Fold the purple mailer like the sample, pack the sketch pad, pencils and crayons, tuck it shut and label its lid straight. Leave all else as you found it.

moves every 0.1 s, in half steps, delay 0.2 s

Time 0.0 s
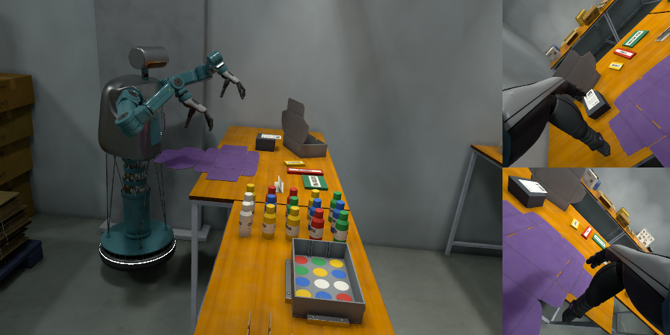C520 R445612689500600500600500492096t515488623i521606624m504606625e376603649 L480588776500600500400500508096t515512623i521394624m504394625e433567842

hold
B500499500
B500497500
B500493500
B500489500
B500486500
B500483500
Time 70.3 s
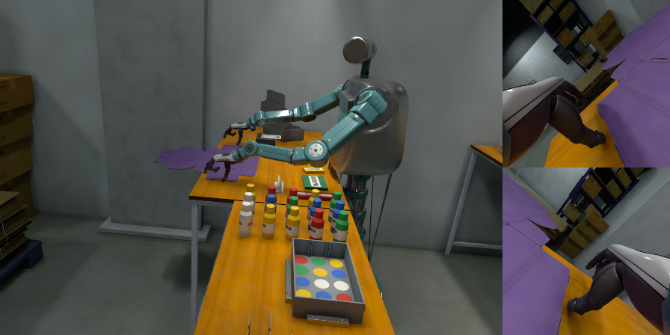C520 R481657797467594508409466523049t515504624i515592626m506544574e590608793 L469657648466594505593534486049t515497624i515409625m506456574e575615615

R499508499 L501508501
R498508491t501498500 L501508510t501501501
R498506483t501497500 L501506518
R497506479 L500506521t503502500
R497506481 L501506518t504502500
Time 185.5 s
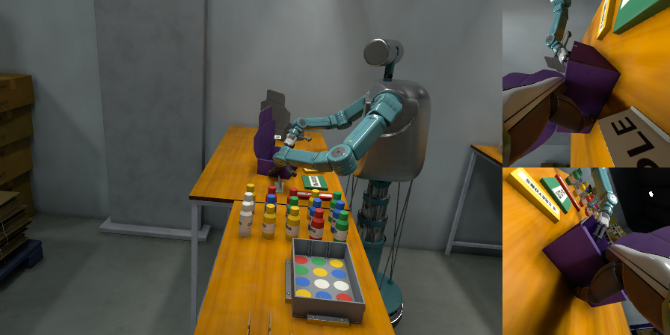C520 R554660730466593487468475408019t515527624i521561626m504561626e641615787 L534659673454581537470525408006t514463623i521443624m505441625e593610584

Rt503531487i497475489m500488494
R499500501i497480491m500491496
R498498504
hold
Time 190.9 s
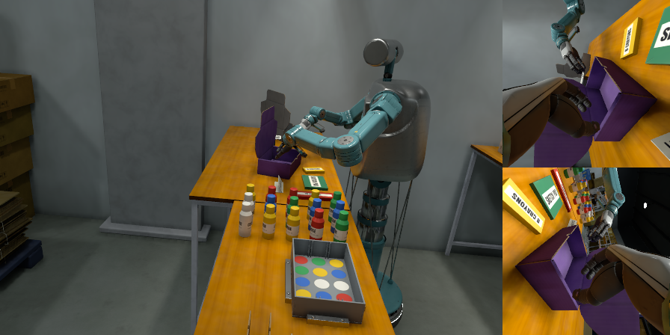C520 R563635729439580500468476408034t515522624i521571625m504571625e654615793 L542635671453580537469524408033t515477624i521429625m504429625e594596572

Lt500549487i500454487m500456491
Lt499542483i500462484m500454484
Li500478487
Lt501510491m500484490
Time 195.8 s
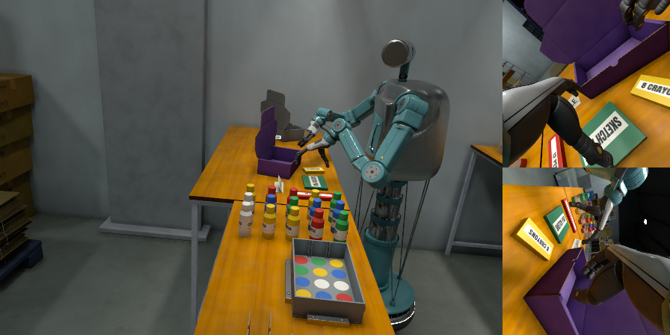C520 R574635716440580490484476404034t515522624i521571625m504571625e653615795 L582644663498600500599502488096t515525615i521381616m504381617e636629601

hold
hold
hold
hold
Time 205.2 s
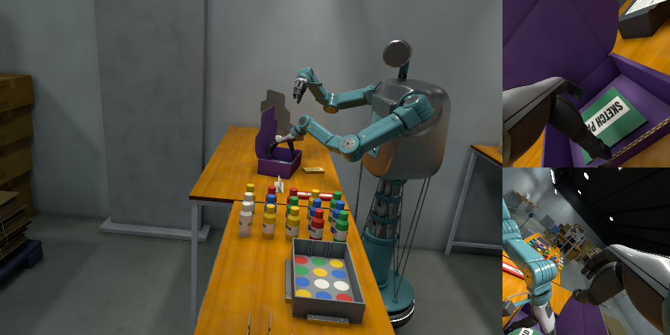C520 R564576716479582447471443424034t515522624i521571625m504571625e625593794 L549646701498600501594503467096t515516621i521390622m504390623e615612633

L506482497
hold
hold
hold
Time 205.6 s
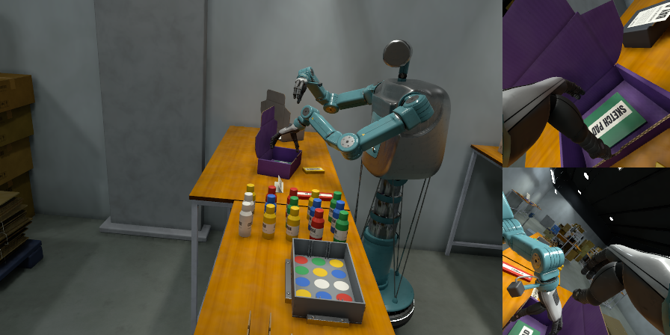C520 R564576716479582447471443424034t515522624i521571625m504571625e625593794 L552636700498600501594503467096t515516621i521390622m504390623e613610631

hold
L510504467500516500500t500495503i500506503m500506502
L520506430500532500500t500490504i500511504m500511502e510512410
L526508409500538500500t500489503i500513503m500511502
L527508411500538500500t500496501i500505501m500498500
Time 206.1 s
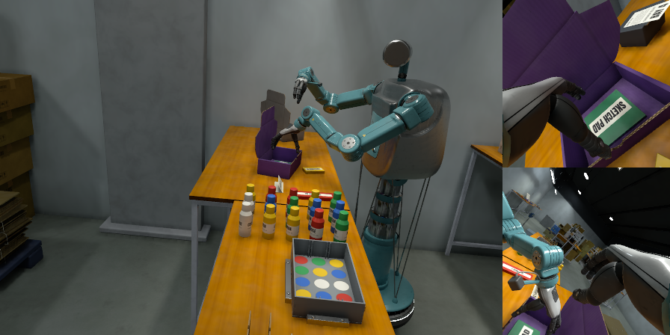C520 R564577716479582447471443424034t515522624i521571625m504571625e625593794 L553637696498600501591502459096t515514622i521392623m504393624e613611628

L528508415499538499500t500492502i500503501m500500501
L528510415499538499500t500506499i500499500m500503500
L527508414499538499500t500501500i500503500m500505500
L526508412499538499500t500497500m500504500
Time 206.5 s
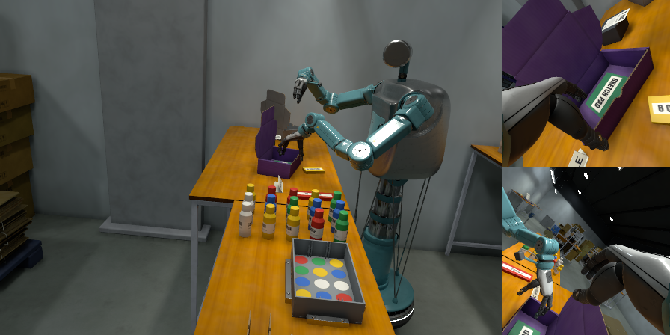C520 R564576716479582447471443424034t515522624i521571625m504571625e625594794 L559638677498600501576502436090t515505625i521402626m504397626e618612607

L525508415499538499500t500495500m500503500
L525508415499538499500t500496500
L525508415499536499500t500489502i500508501m500505500
L527508414499536499500t500500499i500499500m500501500
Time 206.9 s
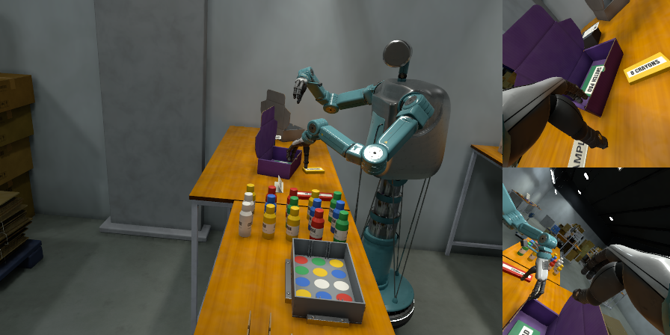C520 R564576716479582447471443424034t515522624i521571625m504571625e625594794 L565640659498600501555502417085t515503625i521404626m504403625e625609589

L527508414500538500500t500502499m500499500
L525508415500538500500i500496499
L525510415499538499500
L527508416499538499500
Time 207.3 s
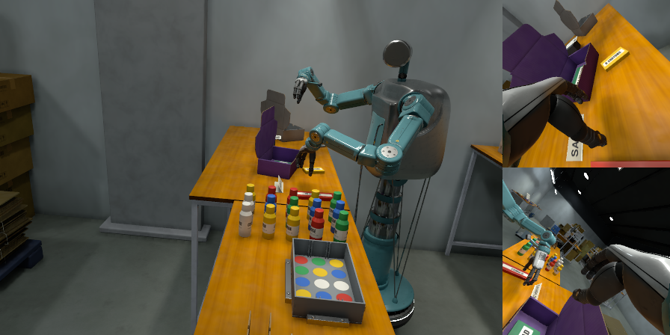C520 R564576716479582447471443424034t515522624i521571625m504571625e625594794 L571642640498600501531502405082t515501624i521404626m504404625e633604577

L527508416499538499500
L525508421499536499500
L514504450499524499500
L505502482
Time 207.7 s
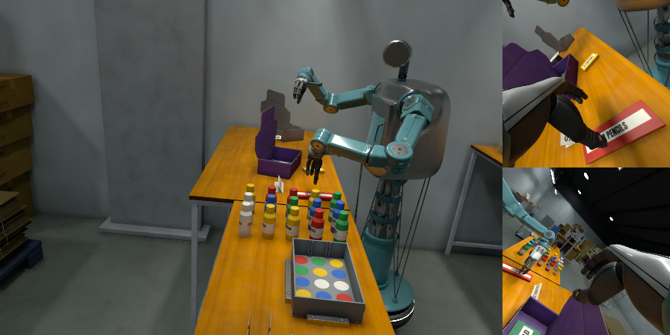C520 R564576716479582447471443424034t515522624i521571625m504571625e625594794 L577644622499600501504501400084t515503624i521404625m504404625e639600570

hold
hold
hold
hold
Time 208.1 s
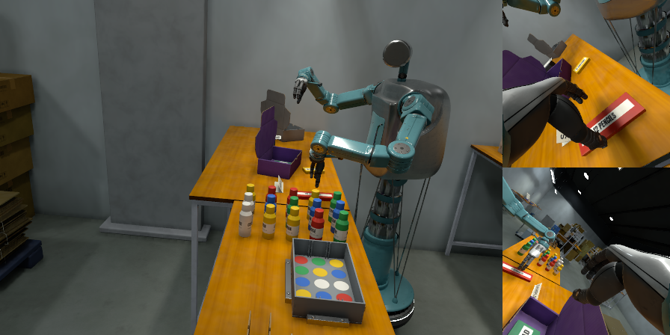C520 R564576716479582447471443423034t515522624i521571625m504571625e625594794 L578644618500600501496501400084t515503624i521404625m504404625e639599569

L497532500
L497564500
L497570500
L497558500499500501500
L499542499
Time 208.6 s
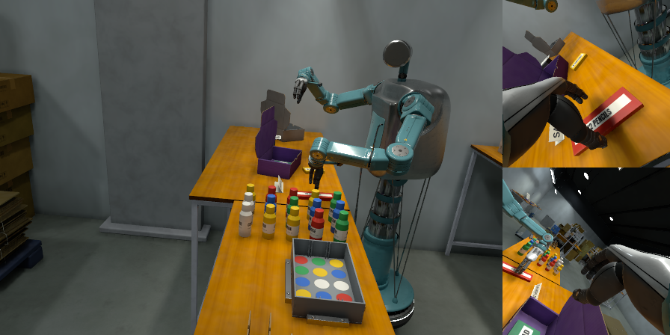C520 R564576716479582447471443423034t515522624i521571625m504571625e625594794 L578653618500600501496501400084t515503624i521404625m504404625e640601570

L500526500
L500514500
hold
L500500500
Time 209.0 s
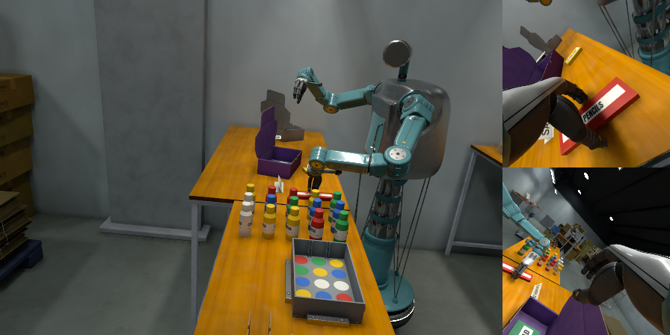C520 R564576716479582447471443423034t515522624i521571625m504571625e625593794 L577660618500600500496500400084t515503624i521404625m504404625e640605572

hold
Lt500496500i500503500m500503500
Lt500491500i500509500m500508500
Lt500487500i500512500m500512500
Lt500487500i500512500m500512500
Lt500488500i500511500m500512500
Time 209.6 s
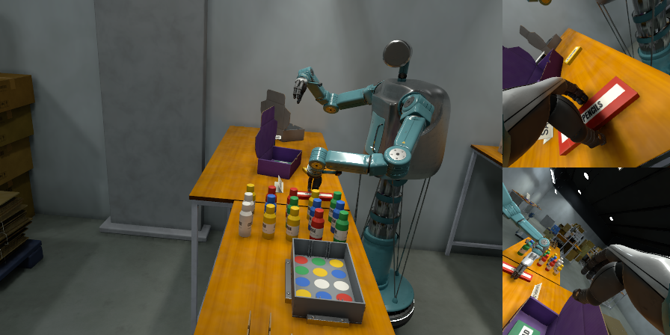C520 R564576716479582447471443423034t515522624i521571625m504571625e625594794 L577661618499600500496500400072t515497624i521410625m504409625e640605573

Lt500498500i500502500m500501500
Lt500495500i500503500m500499500
Lt501491499i500505499m500500499
hold
Lt501490499i500508499m500505499
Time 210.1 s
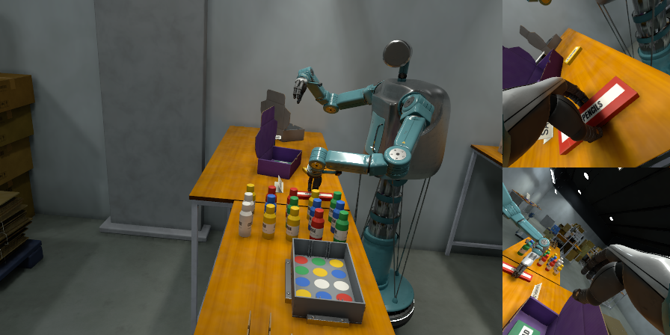C520 R564576716479582447471443423034t515522624i521571625m504571625e625594794 L577661618499600500496500400054t515487624i521419625m504418626e640605573

Li500509500
Lt500490499
hold
L500496500
L500474500
L500446500
L500416500
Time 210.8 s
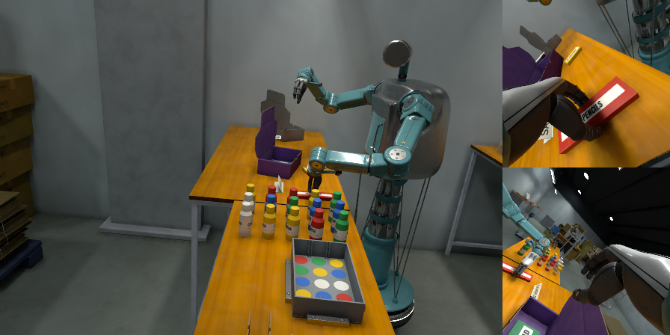C520 R564576716479582447471443423034t515522624i521571625m504571625e625594794 L577660618500600500496500400051t515486624i521420626m504419625e640605572

L498404507500498500500
L488432535500484500500e486478496
L480470567500470500500
L476490584501464499500
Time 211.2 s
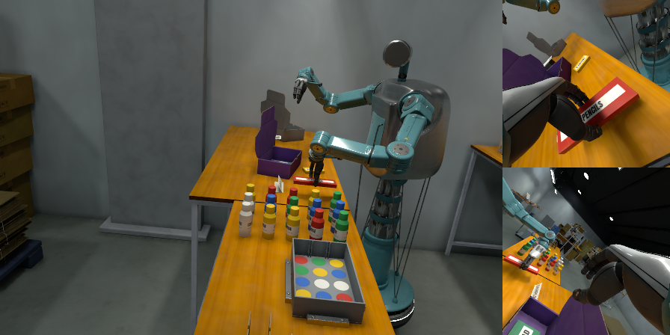C520 R564576716479582447471443423034t515522624i521571625m504571625e625594794 L577643619499600500499500400051t515486624i521420626m504419625e639600569

L474494588501462499500
L473492586500462500500
L475492585501462501500
L475492585501462501500
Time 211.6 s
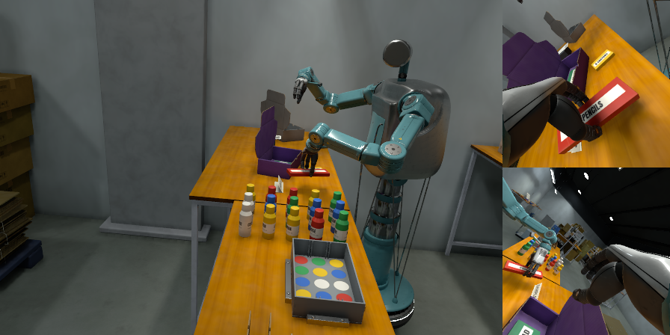C520 R564577716479582447471443423034t515522624i521571625m504571625e625593794 L571640636500600499525499403051t515486624i521420626m504419625e634601574

L476492587500462500500
L476492587500462500500
L475492585501462501500
L475492585501462501500
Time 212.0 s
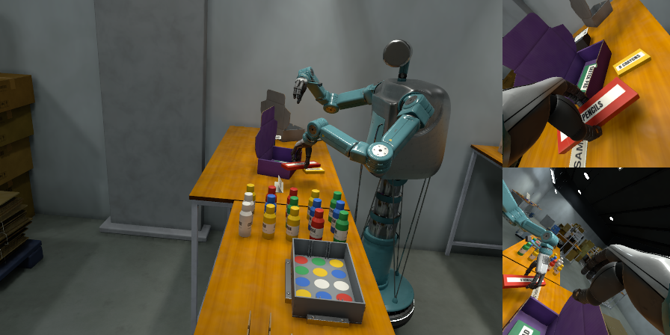C520 R564576716479582447471443423034t515522624i521571625m504571625e625593794 L566639655500600499551499414051t515486624i521420626m504419625e627605583

L475490585501462501500
L476492587500462500500
L475492585500462500500
L475492585501462501500
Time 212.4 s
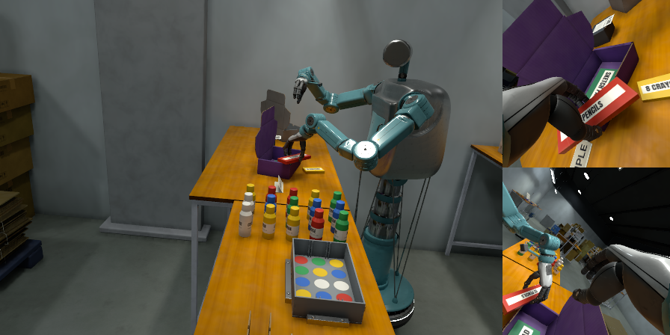C520 R564576716479582447471443423034t515522624i521571625m504571625e625593794 L560637673500600500572500431051t515486624i521420626m504419625e619609598

L476492584501462501500
L476492584500462500500t502489499m500503500
L478492580499466501500
L486496550500478503500
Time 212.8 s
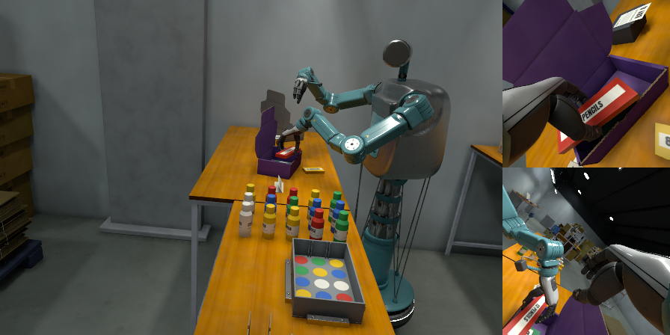C520 R564576716479582447471443423034t515522624i521571625m504571625e625593794 L555635691500600500589500454051t515486624i521420626m504419625e613609617

L495498518
hold
hold
hold
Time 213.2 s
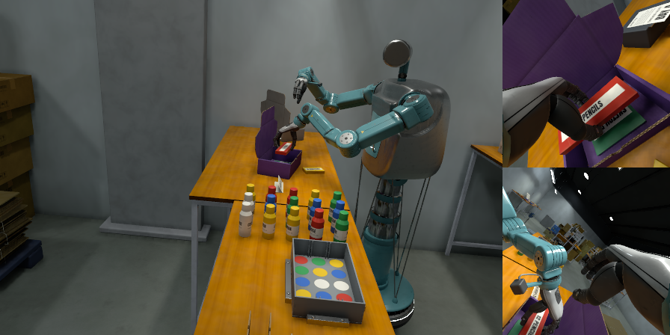C520 R564576716479582447471443423034t515522624i521571625m504571625e625593794 L552635700499600500594501467051t516486624i521420626m504419625e611607631

hold
hold
L501502499
hold
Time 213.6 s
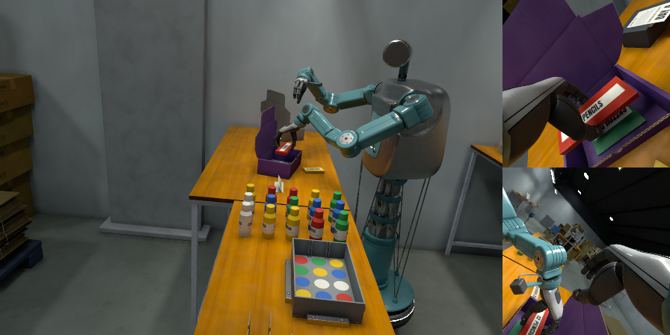C520 R564576716479582447471443424034t515522624i521571625m504571625e625593794 L552635700499600500594501466051t516486624i521420626m504419625e611607631

L500500500
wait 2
L486536505t500489499i499508499
L474574510
L480592508
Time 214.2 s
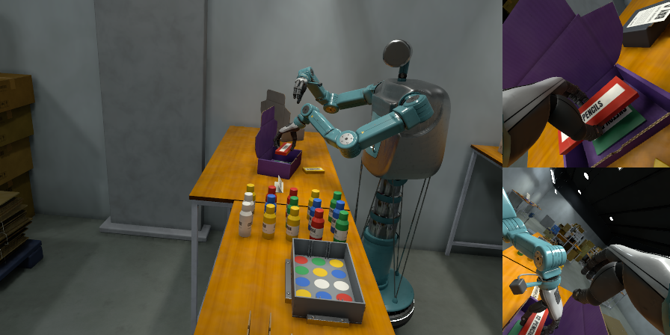C520 R564576716479582447471443423034t515522624i521571625m504571625e625593794 L552635700499600500594501466051t516486624i521420626m504419625e611607631

L490586504
L499564501
L500538500500500500500
L500516500
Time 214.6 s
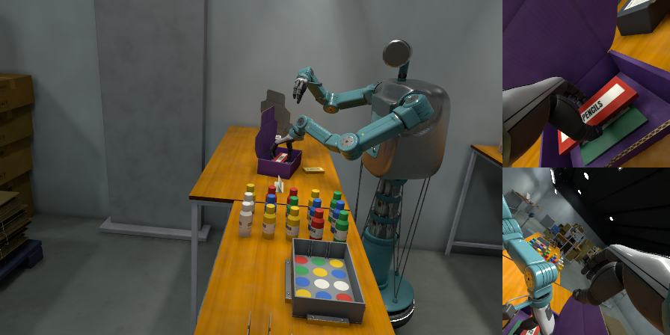C520 R564577716479582447471443423034t515522624i521571625m504571625e625593794 L548652701500600500594500466051t515486624i521420626m504419625e614611634

hold
hold
Lt500495500i500504500m500501500
Lt501500500i500501500m500501500
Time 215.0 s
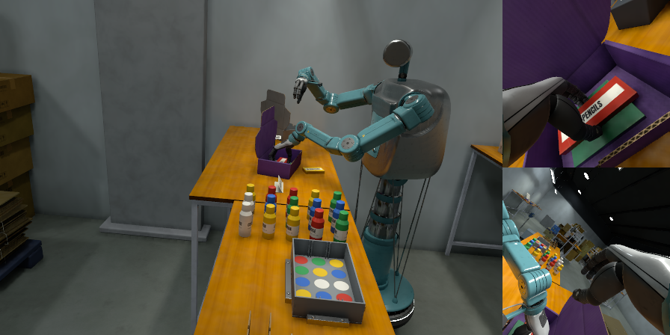C520 R564576716479582447471443423034t515522624i521571625m504571625e625593794 L548657701499600500594500466052t515487624i520420626m504419625e615613634

Lt500501500i500499500m500499500
Lt500501500i500498500m500498500
Lt500502500i500498500m500497500
Lt500502500i500497500m500497500
Lt500509500i500491500m500490500
Lt500512500i500487500m500488500
Li501488499m500488499
Lt500503499i501496499
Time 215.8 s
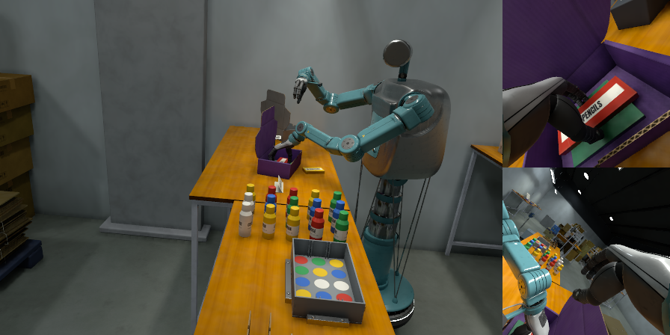C520 R564576716479582447471443423034t515522624i521571625m504571625e625593794 L549657701499600500594500466066t515493625i521413626m504412625e615613634

Lt500499500i500502500m500495500
Lt500498500m500498500
L500490500m500500501e493492495
L500476500i500501500m501501501
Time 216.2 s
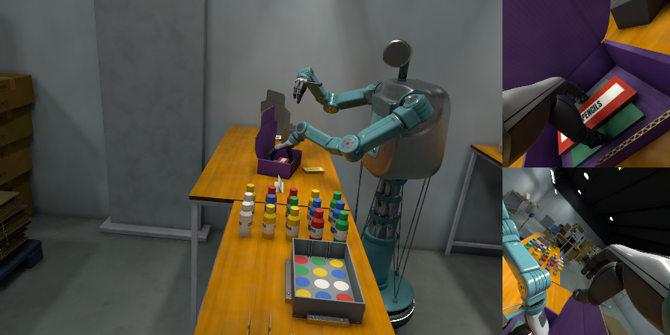C520 R564576716479582447471443423034t515522624i521571625m504571625e625593794 L549657701499600500594500466079t515499624i521407625m504403625e615613634

L500456500m500505500
L501438499m500505500
L506426497
L514422495m500502500
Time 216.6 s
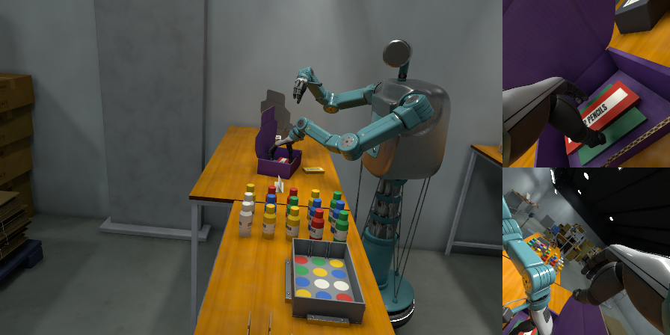C520 R564576716479582447471443423034t515522624i521571625m504571625e625593794 L549650701499600500594500466076t515498624i521409625m504406625e614611633

L517440495
L510470496
hold
hold
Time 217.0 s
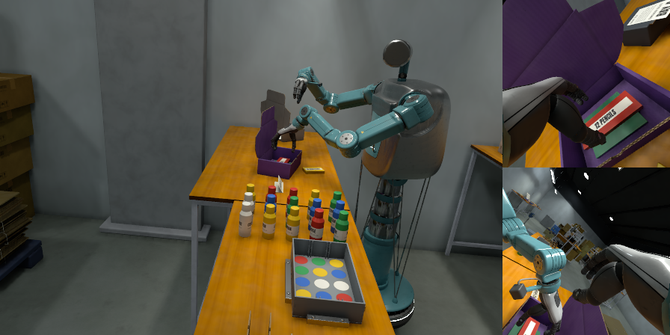C520 R564576716479582447471443424034t515522624i521571625m504571625e625593794 L551636700499600500594501466074t515498624i521409625m504408625e611607631

hold
L518494499500514500500t500504500i500496500m500496500
L538488498500528500500
L547486495500534500500
L546486494500534500500
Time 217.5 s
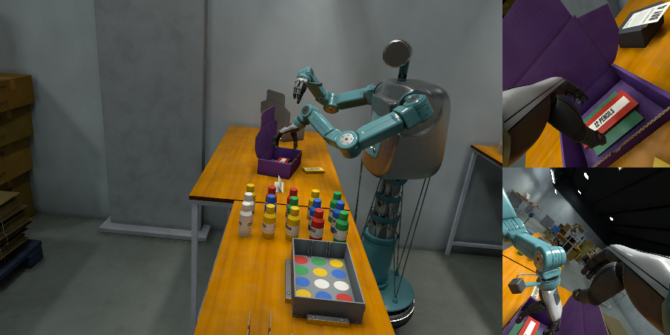C520 R564576716479582447471443424034t515522624i521571625m504571625e625593794 L554635700499600500592500460078t515500624i521406625m504407625e611607630

L544486495500534500500e500498465
L545486497500534497500
L545486497500534497500
L545490497499534499500
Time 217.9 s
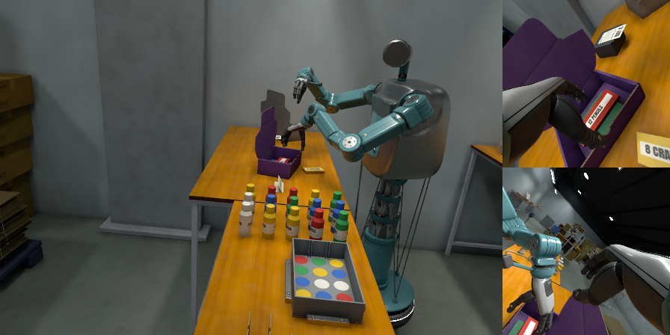C520 R564576716479582447471443424034t515522624i521571625m504571625e625593794 L564632699499600500579501438082t515502624i521405625m504405625e612609623

L545506497500534500500
L544522495501534499500
L544532495500534497500
L544532495499534499500
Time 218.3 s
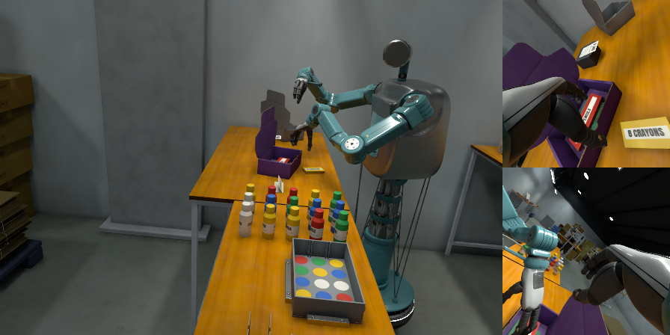C520 R564576716479582447471443424034t515522624i521571625m504571625e625593794 L574632698499600500560500420082t515502624i521405625m504405625e613609617

L545532497500534500500
L545532497500534500500
L544534495500534500500
L543530496500532500500
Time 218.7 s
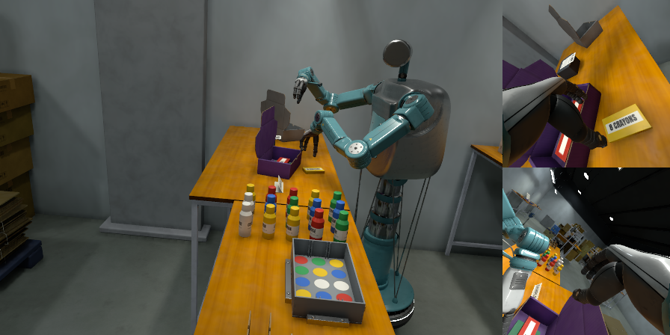C520 R564576716479582447471443424034t515522624i521571625m504571625e625593794 L583639697499600500538500408082t515502624i521405625m504405625e616612612

L526520498500520497500
hold
L500500500500500500500
hold
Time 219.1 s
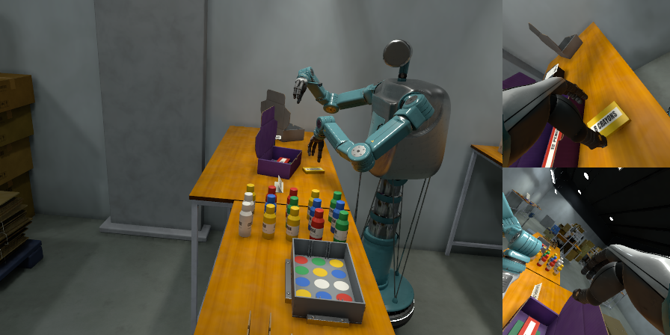C520 R564576716479582447471443423034t515522624i521571625m504571625e625593794 L590644697500600500521500402082t515502624i521405625m504405625e619614609

hold
L500534500
L500564500
L501570499
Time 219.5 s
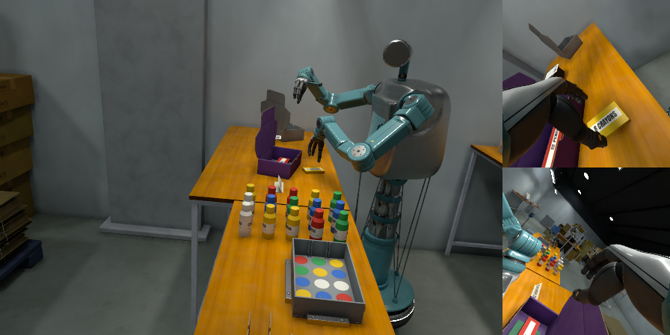C520 R564576716479582447471443423034t515522624i521571625m504571625e625593794 L590644697499600500521500402082t515502624i521405625m504405625e619614609

L500558497500502500500
L501544499
L500528500
L500514500
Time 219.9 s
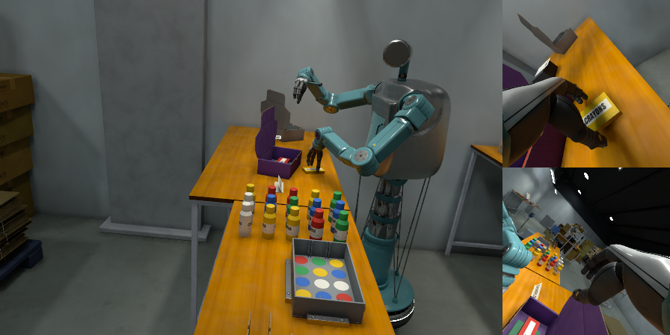C520 R564576716479582447471443423034t515522624i521571625m504571625e625593794 L590658697500600500520500402082t515502624i521405625m504405625e623618608

hold
hold
Lt500497500i500503500m500503500
Lt500491500i500508500m500509500
Lt500488500i500512500m500512500
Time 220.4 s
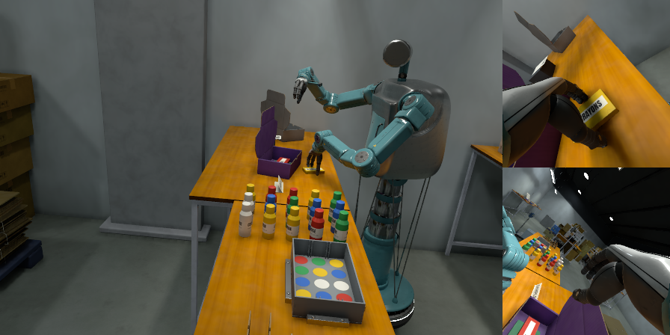C520 R564576716479582447471443423034t515522624i521571625m504571625e625593794 L591661697500600500520500402082t515502624i521405625m504405625e624619609

Lt500488500i500512500m500512500
Lt500489500i500512500m500512500
Lt500499500i500501500m500501500
Lt500496500i500502500m500500499
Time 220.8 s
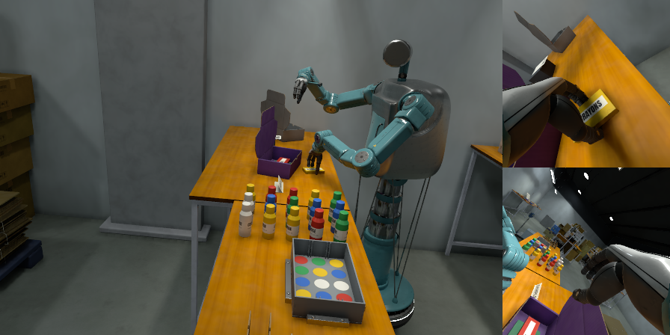C520 R564576716479582447471443423034t515522624i521571625m504571625e625593794 L591661697500600500520500402056t515489624i521418625m504418625e624619609

Lt500491499i500504499m500500499
Lt501490499i500506499m500502499
Lt501490499i500508499m500505500
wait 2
L500472500t500490499
L500444500
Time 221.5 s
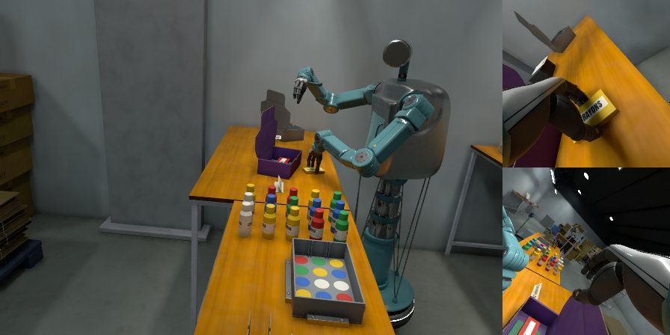C520 R564576716479582447471443423034t515522624i521571625m504571625e625593794 L590661697500600500520500402052t515487624i521420625m504420625e624619609

L499414501
L497404503499496499500
L481422503501486499500
L466452504501474499500
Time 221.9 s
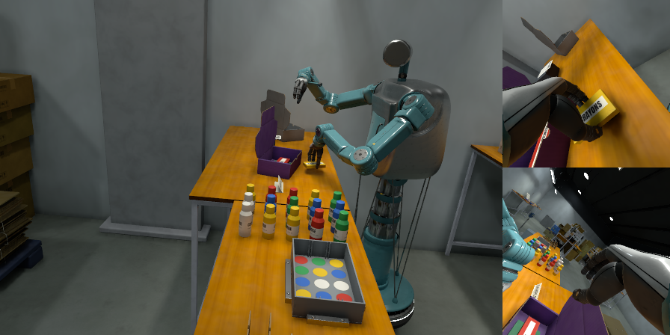C520 R564576716479582447471443423034t515522624i521571625m504571625e625593794 L590650697499600500520500402052t515487624i521420625m504420625e621616608

L457466504500466500500
L455468503500466500500
L455466503500466500500
L456468505500466500500
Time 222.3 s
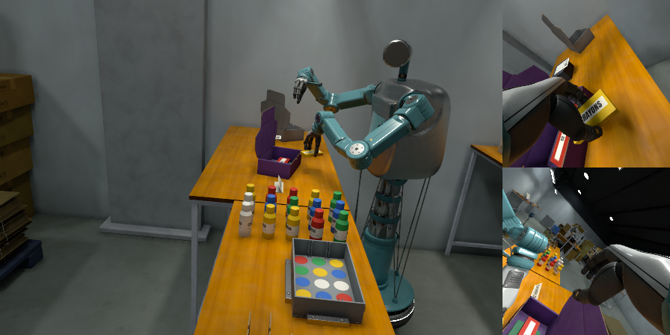C520 R564576716479582447471443423034t515522624i521571625m504571625e625593794 L584638697500600500536500407052t515487624i521420625m504420625e617612611

L456468505499466501500
L456472505499466501500
L457486504500466500500
L457504504500466500500
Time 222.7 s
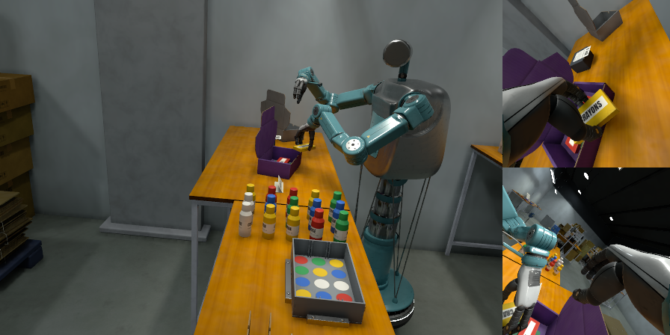C520 R564576716479582447471443423034t515522624i521571625m504571625e625593794 L575631698500600500559500419052t515487624i521420625m504420625e613609616

L456514505500466500500
L455516503500466503500
L457514504500466503500
L457514504500466500500
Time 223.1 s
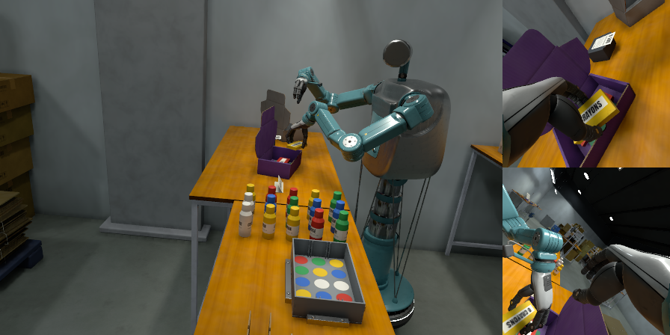C520 R564576716479582447471443423034t515522624i521571625m504571625e625593794 L565630699501600500577499436052t515487624i521420625m504420625e611608621

L457514504500468500500
L460514504499470501500
L476508503500480503500
hold
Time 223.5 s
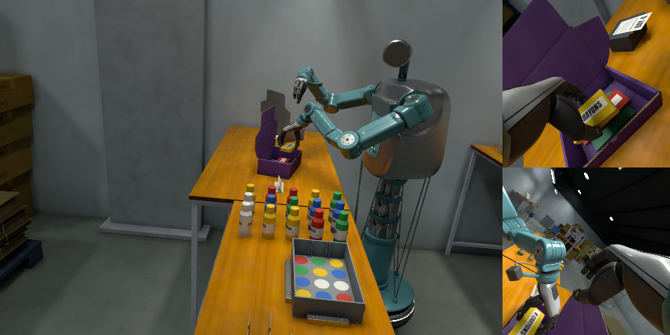C520 R564576716479582447471443423034t515522624i521571625m504571625e625593794 L556633700501600500591499458052t515487624i521420625m504420625e611607628

L500500500
hold
L497506500
L486532505
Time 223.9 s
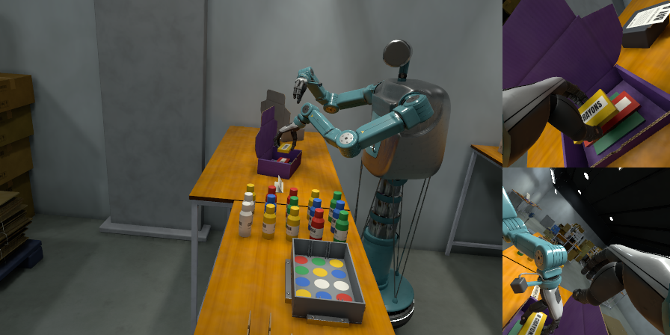C520 R564576716479582447471443423034t515522624i521571625m504571625e625593794 L553634700500600500594500466052t515487624i521420625m504420625e611607630

L475560512
L481572509
L491566502
L497548500500500500500e506510500
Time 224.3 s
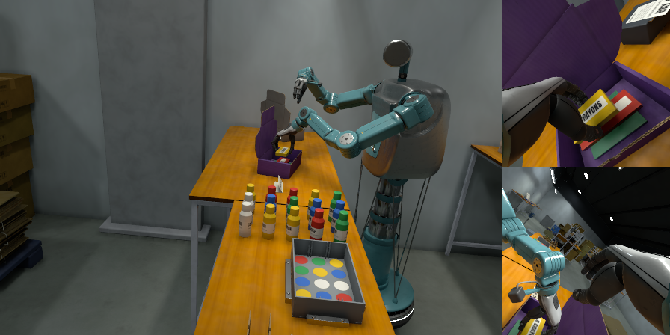C520 R564576716479582447471443423034t515522624i521571625m504571625e625593794 L550641701500600500594500466052t515487624i521420625m504420625e612608632

L500530500
L500514500
hold
hold
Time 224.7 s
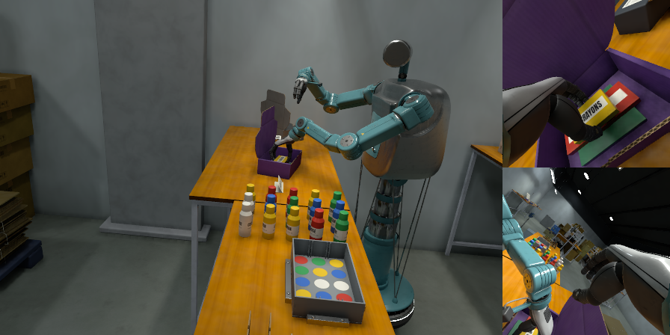C520 R564576716479582447471443423034t515522624i521571625m504571625e625594794 L549652701500600500594500466052t515487624i521420625m504420625e613610633

Lt501492500i500505500
Lt500497500i500502500m500501500
Lt500501500i500499500m500499500
Lt500501500i500499500m500498500
Lt500502500i500498500m500498500
Lt500502500i500498500m500497500
Lt500505500i500494500m500495500
Lt500508500i500492500m500492500
Lt500506500m500494500
